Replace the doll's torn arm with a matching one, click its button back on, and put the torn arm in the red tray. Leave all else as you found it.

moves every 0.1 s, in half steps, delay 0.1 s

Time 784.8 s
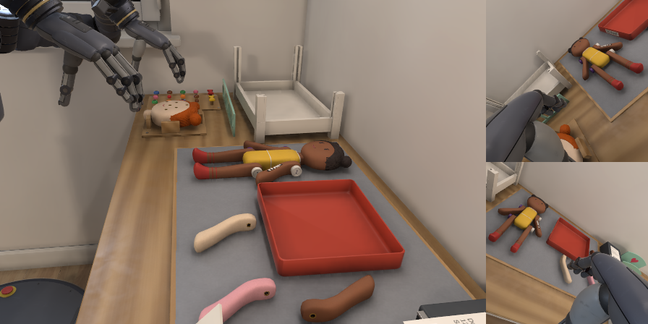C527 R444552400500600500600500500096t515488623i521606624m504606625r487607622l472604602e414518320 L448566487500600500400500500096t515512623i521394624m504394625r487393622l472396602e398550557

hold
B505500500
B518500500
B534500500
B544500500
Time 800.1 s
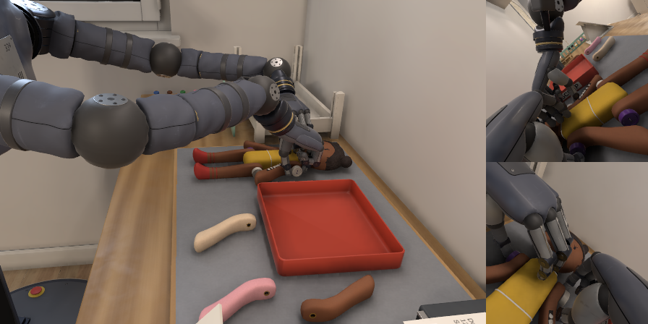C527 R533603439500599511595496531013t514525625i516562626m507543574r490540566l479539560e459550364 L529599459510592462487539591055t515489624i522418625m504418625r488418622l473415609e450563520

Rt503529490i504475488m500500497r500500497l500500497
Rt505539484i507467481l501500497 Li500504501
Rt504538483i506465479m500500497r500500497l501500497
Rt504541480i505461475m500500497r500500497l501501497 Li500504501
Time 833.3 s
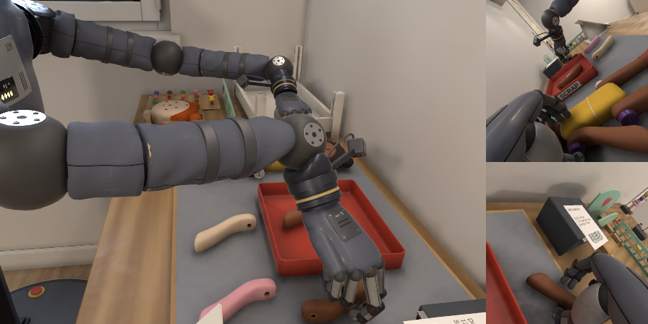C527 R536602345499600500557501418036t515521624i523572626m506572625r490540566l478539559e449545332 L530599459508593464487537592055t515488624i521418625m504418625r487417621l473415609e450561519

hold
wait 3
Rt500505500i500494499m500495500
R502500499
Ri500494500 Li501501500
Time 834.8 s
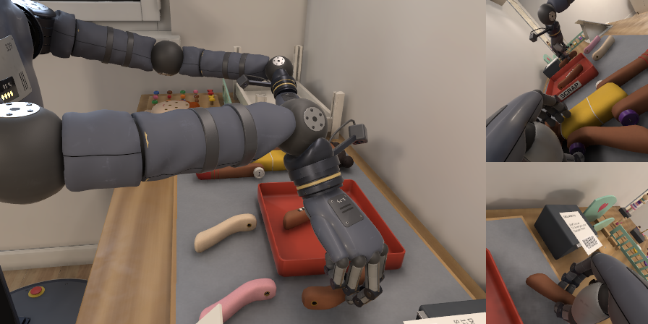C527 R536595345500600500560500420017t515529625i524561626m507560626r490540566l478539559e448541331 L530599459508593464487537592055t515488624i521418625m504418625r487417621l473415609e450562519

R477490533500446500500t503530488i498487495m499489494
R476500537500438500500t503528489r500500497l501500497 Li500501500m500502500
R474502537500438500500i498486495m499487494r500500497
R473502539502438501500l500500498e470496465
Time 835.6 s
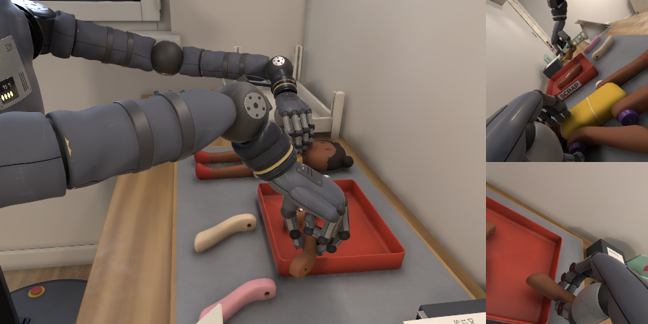C527 R525590361500600500600499492013t515532624i525560625m506560625r491540560l479540554e435539315 L530599459509593464487537592055t515488624i521418625m504418625r487417621l473415609e450562519

R474502537501440502500r499501498l500501498
R475500539500438500500
R475502539500438500500
R474502537500438500500r500501499l500501499e500500500
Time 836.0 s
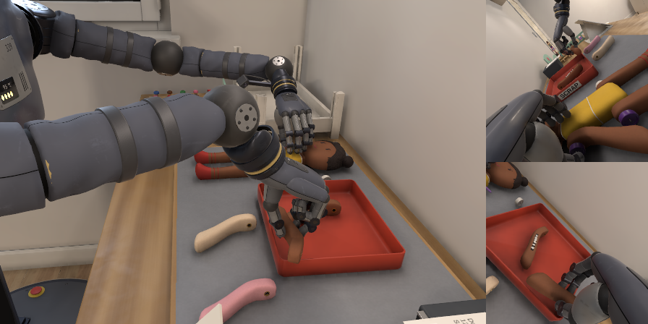C527 R519590369500600500593500538013t515532624i524560625m506560625r490541558l479541552e432541312 L530599459509593464487537592055t515488624i521418625m504418625r487417621l473415609e450562519

R474502537500438500500
R476500537500438500500
R474502537500436500500t502526490r500501499l500500499
R473500539502436501500
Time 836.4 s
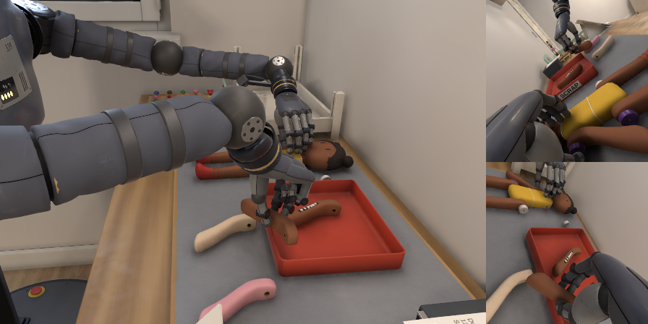C527 R513590377500600500565500576013t515532624i524560625m506560625r490541557l478542552e433542313 L530599459509593464487537592055t515488624i521418625m504418625r487417621l473415609e450562519

R473502539499438502500 Li499501501
R476502537500438500500
R476502537500438500500
R476502537500438500500e532502537 Li500501500
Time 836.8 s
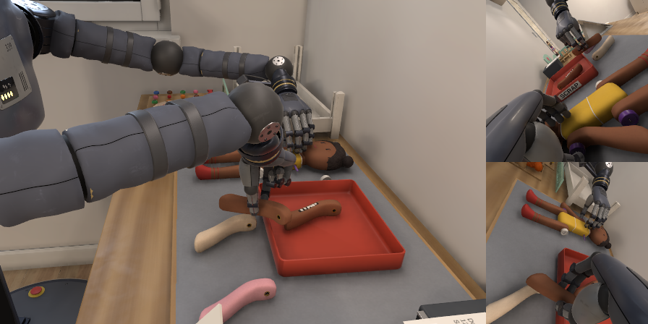C527 R507590386500600500523500597013t515532624i524560625m506560625r490542556l478542551e439546319 L530599460508593464487537592055t515488624i521418626m504418625r487417621l473415609e450562519

R473502539499438502500
R473500539500438500500 Lm500501500
R473502539500438500500
R476502537500438500500
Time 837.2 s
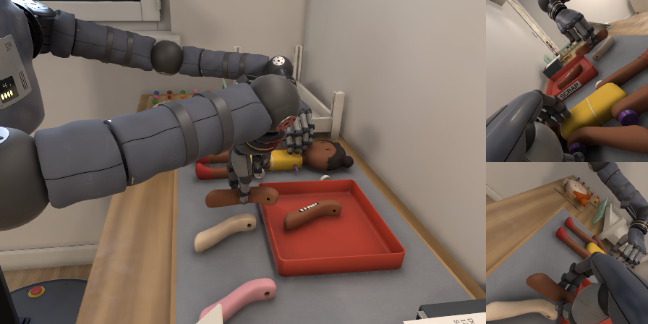C527 R501590394500600500475500597013t515532624i524560625m506560625r490542556l478542551e446547328 L530599459508593464487537592055t515488624i521418626m504418625r487417621l473415609e450561519

R476502537499438502500e532494554
R476500537499440502500
R476500537500440500500
R474506537500440500500
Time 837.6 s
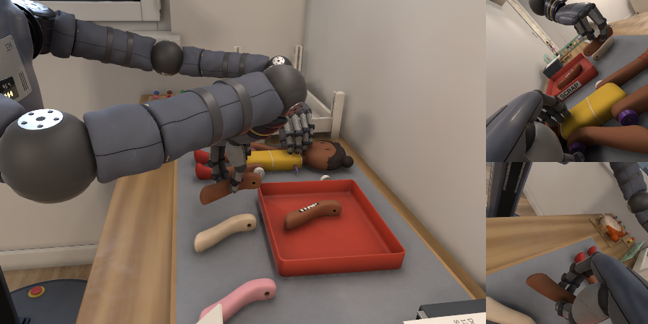C527 R495590402500600500434500575013t515532624i524560625m506560625r490542556l478542551e452546339 L530599459508593464487537592055t515488624i521418626m504418625r487417621l473415609e450562519

R476514535498444499500
R486534523498462499500
R495552511500482500500e502518517
R499554502e498518506
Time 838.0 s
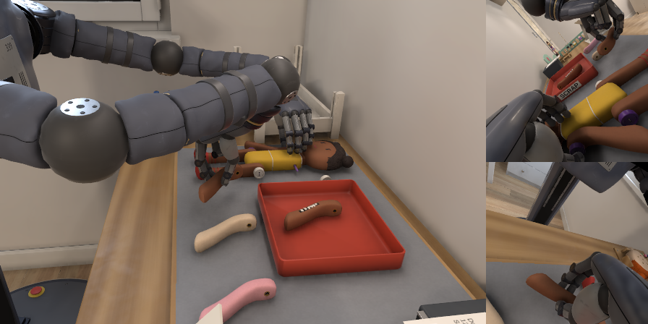C527 R490594410501600500410501544013t515532624i524560625m506560625r490542556l478542551e456548350 L530599460508593464487537592056t515488624i521418626m504418625r487417621l473415609e450562519

R501544498
R500524500 Li501502500m500501501
hold
hold
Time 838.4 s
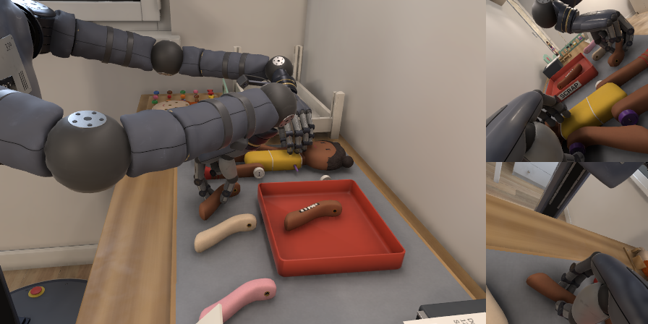C527 R489602410500600500409500541013t515532624i524560625m506560625r490542556l478542551e456551351 L530599460508593464487537592055t515488624i521418626m504418625r487417621l473415609e450561519

Rt502520493i498489496m500490496r500501500
Rt501507498i499496499m500497499
Rt500499500i500501500m500501500r500499500
Rt500498500i500502500m500502500r500499500 Lm499500500
Rt500497500i500504500m500503500 Li500502499
R502502499t500496500i500504500m500504500
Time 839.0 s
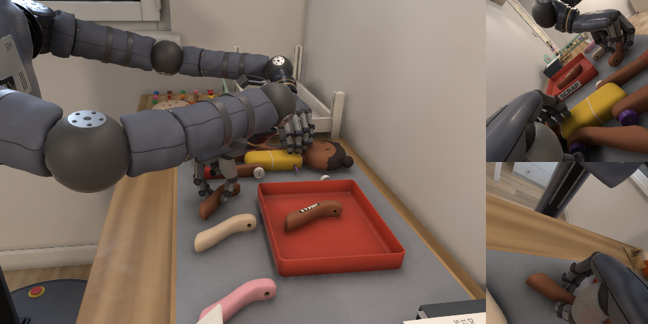C527 R489602410501600500409500541017t515529624i524561625m506562625r490542556l478542551e456551351 L530599459509593464487537592055t515488624i521418626m504419625r487417621l473415609e450561519

Rt500491500i500510500m500510500r500499502l501499504 Lm500500501
Rt500493500r500499506l500499503
Rt500496500r500499505l501498506
Rl500499503 Li500501501
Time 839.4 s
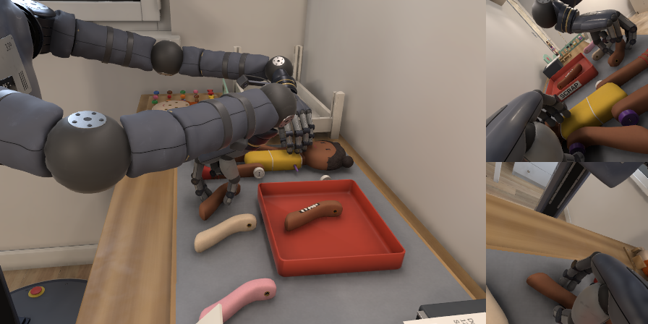C527 R489602410500600500409500542033t515522624i524570625m506570625r490541558l478541553e456551351 L530599459509593464487537592055t515488624i521418625m504418625r487417621l473415609e450561519

Rr500500502l500500503
Rr500500502l500500502 Li499501501
R502496501
R502478501r500500502l500500502
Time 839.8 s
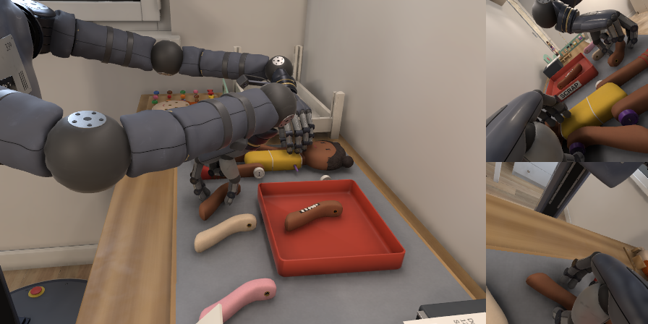C527 R489602410500600500409500542036t515521624i524572625m506572625r490540562l478540557e456551351 L530599460509593464487537592055t515488624i521418625m504418626r487417621l473415609e450561519

R502460501r500500502
R502450499r500500502l501500501
R502452499r500500502
R500472500
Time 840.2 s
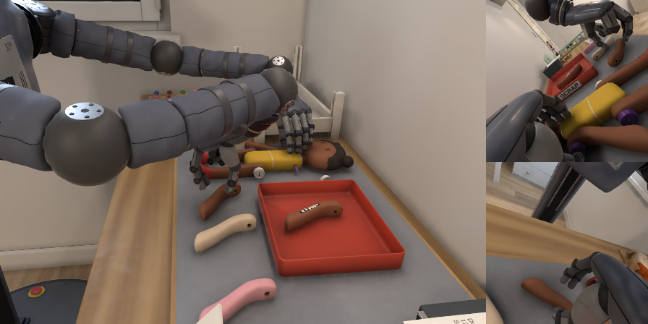C527 R489595410501600500409500542036t515521624i524572625m506572625r490540565l478540559e457548351 L530599460509593464487537592055t515488624i521418626m504418626r487417621l473415609e450561519

hold
hold
Lm500501500
R502502499499502502500t500496500i500505500m500504500
R502502499499512502500t500495500i500506500m500505500
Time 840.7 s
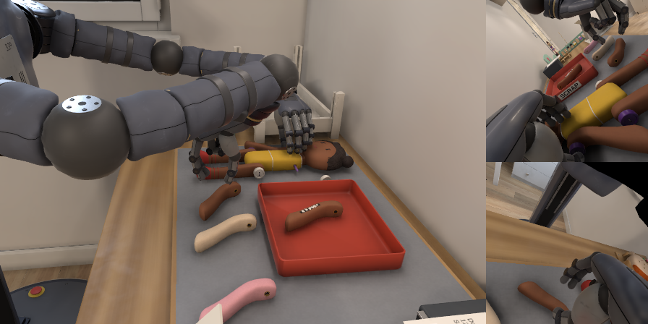C527 R489591410501600500409500542036t515521624i524572625m506572625r490540566l479540559e457547350 L530599460509593464487537592055t515488624i521418626m504418626r487417621l473415609e450561519

R502500501500526500500e493496478
R502498499500544500500 Li500501499
R502498499498556501500
R501500498499562504500 Lm501501500
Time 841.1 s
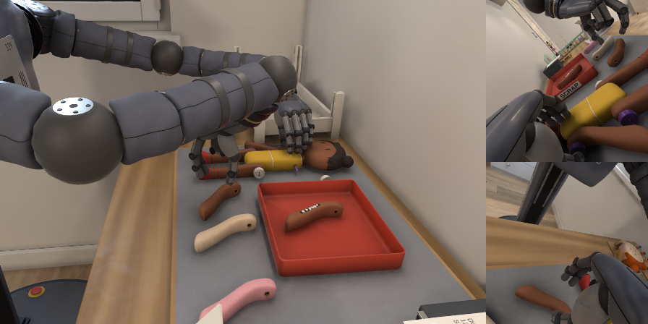C527 R489591410500600499419500559046t514517624i524578625m506577625r490540566l479540559e455546346 L530599460508593464487537592055t515488624i521418625m504418625r487417621l473415609e450561519

R501498498499564502500e473498443
R502498499499564502500
R502498499499562502500
R501498498499562502500
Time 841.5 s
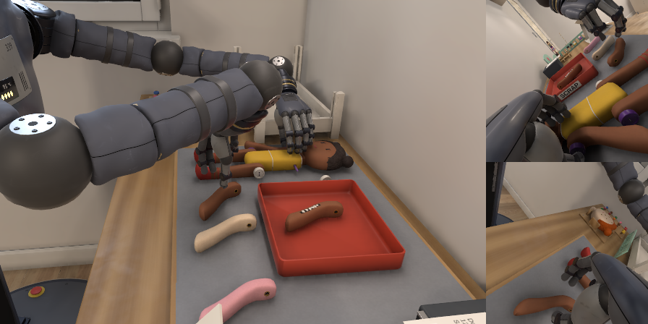C527 R489590409498600499456500590046t514516624i524578625m506577625r490540566l479540559e450547334 L530599459509593464487537592055t515488624i521418625m504418625r487417621l473415609e450562519

R501500498499564502500 Li500501501
R501502498501564502500e470488457
R501500498501564502500
R501500498499564502500 Lm500501500
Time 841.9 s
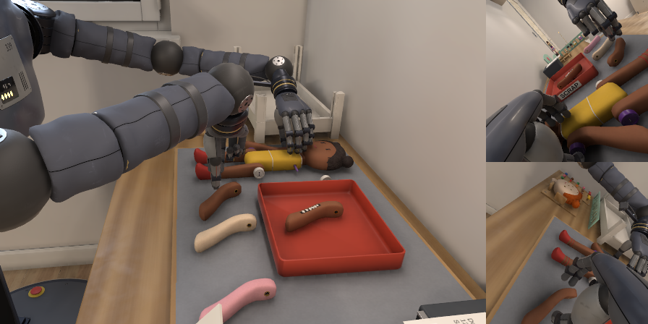C527 R489590409496600500503500600046t514516624i524578625m506577625r490540566l479540559e443546324 L530599460509593464487537592055t515488624i521418625m504418625r487417621l473415609e450561519

R501502498499564502500
R502500499501564502500
R502500499503564503500
R501502498501564502500
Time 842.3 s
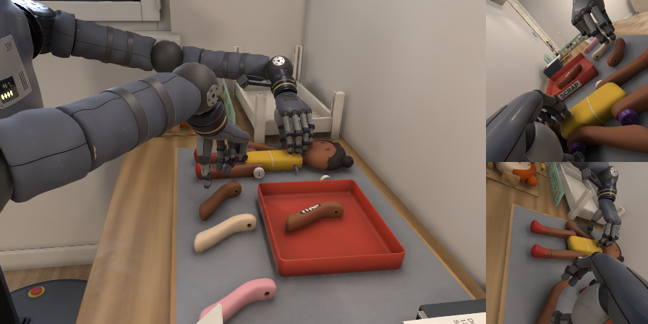C527 R489590409495600502549500587046t514516624i524578625m506577625r490540566l479540559e439542319 L530599460509593464487537592056t515488624i521418625m504418625r487417621l473415609e450561519

R501502498501564502500e500488500
R502502499501564502500
R502502499502564501500
R501504498502564501500 Lm499501500
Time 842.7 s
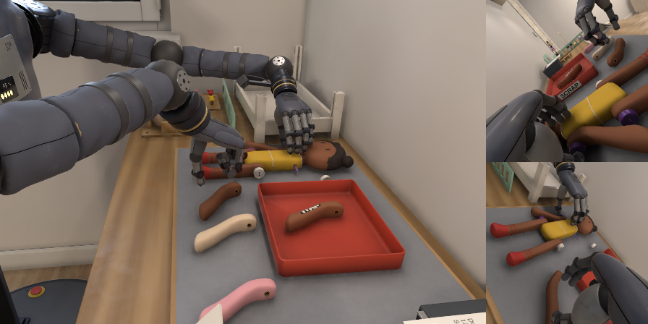C527 R489590409496600506584500554046t514516624i524578625m506577625r490540566l479540559e438540318 L530599460508593464487537592056t515488624i521418625m504418625r487417621l473415609e450561519

R501506498502564501500e524504529 Li500502500
R501508498502566501500
R500508500502564501500 Lm500502500
R502508501502564501500e533504542
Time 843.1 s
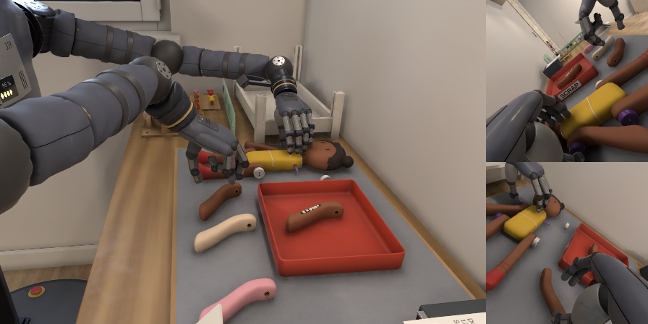C527 R489591408500600509600500508046t514516624i524578625m506577625r490540566l479540559e443541323 L530599460508593464487537592055t515488624i521418625m504418625r487417621l473415609e450561519

R502508499502560501500e533502550
R501508498499548502500
R500506500499534502500
R500504500500518500500
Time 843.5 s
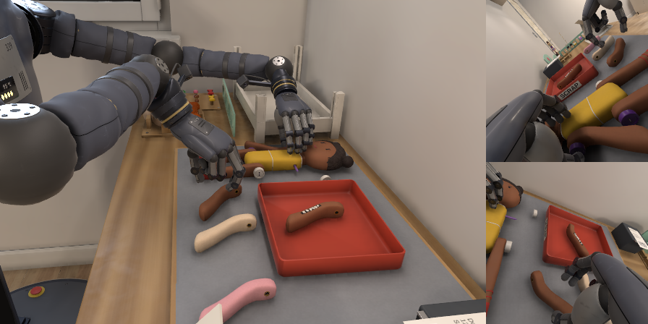C527 R489592408503599510594500465046t514516624i524578625m506577625r490540566l479540559e449543332 L530599459508593464487537592055t515488624i521418625m504418625r487417621l473415609e450561519

R502502501500506500500
hold
Lm501501500
R500502500t501504500i500496500m500496500
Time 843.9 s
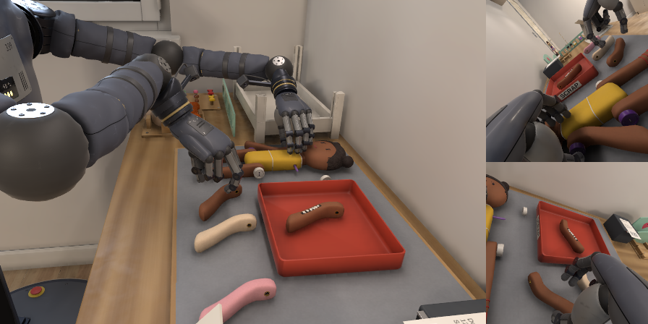C527 R489593408504599509590500457046t514516624i524578625m506577625r490540566l479540559e450544335 L530599459509593464487537592055t515488624i521418625m504418625r487417621l473415609e450561519

R501510498500500500500t501505500i500495500m500495500 Li500501500
R501518496500502500500i500495500m500495500
R503524497502504501500t500504500i500495500m500495500
R502526499502504501500t500503500i500495500m500495500
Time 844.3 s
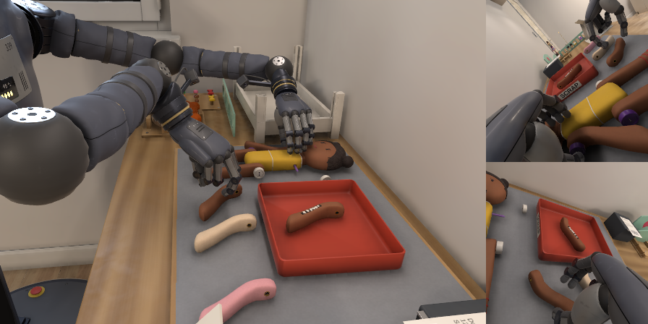C527 R489595408504599509590500456037t515521624i524573625m506572625r490540566l479540559e450545334 L530599459509593464487537592055t515488624i521418625m504418625r487417621l473415609e450561519

R502524499500502500500t500503500i500495500m500495500
R500522500t500503500i500495500m500495500
R500522500t500503500i500495500m500495500
R502518501t500504500i500495500m500495500 Li500501501m500501501
